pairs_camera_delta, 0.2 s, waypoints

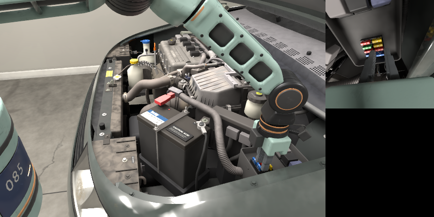R 261 157 613, 2 84 53, 13 53 -84, 18. Camera 1240, -2 -84 -53

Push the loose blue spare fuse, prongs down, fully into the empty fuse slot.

position x=+0 y=+4 z=+2 rotation rx=+0.5 ry=+0.0 rz=+0.0 grip=-5
